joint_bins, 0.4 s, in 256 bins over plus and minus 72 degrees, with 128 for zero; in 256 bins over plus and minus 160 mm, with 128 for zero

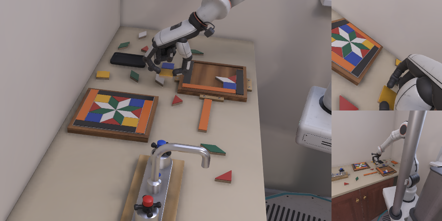R joints -17 11 114 -7 20 -2, 632 194 61, 1 1 -100, 96 27 1, 21, tips 24 38 155, 24 96 156, 9 63 90, -14 59 80, -31 59 73. Torso joints 495. Base. Camera 167 1438 768, 29 -79 -54, -92 -39 7

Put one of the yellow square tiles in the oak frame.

135 110 151 144 121 111 11 128 128 128 128 128 128 128 128 128 128 128 128 128 128 128 128 128 128 128
